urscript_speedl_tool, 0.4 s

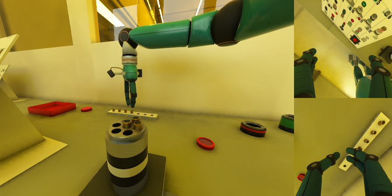R -63 108 392, 1 100 0, -34 1 94, 15, tips 0 -16 146, 12 16 147, -12 15 147. L -404 -116 8, -10 97 22, 92 0 40, 126, tips 0 75 145, 12 -74 147, -12 -74 147. Base. Camera 191, 0 22 98, 100 0 0

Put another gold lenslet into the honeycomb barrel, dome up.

speedl(in_tool([-0.024, 0.116, 0.049, 0.00, 0.01, 1.19]), a=5) # right
rq_move(226) # right
set_thumb([0.000, 0.000, 0.000]) # right
set_index([0.000, 0.000, 0.000]) # right
set_middle([0.000, 0.000, 0.000]) # right
speedl(in_tool([0.000, 0.000, 0.000, 0.00, 0.00, 0.00]), a=5) # left
rq_move(0) # left
set_thumb([0.000, 0.000, 0.000]) # left
set_index([0.000, 0.000, 0.000]) # left
set_middle([0.000, 0.000, 0.000]) # left
set_base([0.000, 0.000, 0.000])
